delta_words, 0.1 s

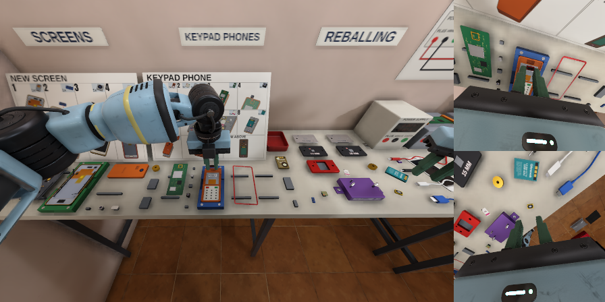R 529 320 246, 0 100 1, 87 0 -49, 28. L -48 366 313, 0 100 0, 100 0 4, 15. Base. Head 0 44. Camera 1273, 0 70 72, 100 0 0

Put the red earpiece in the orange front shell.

R right 0 L right 1 down 16 away 1 tipaway 1 cw 2 close 6 B500500500 E500500
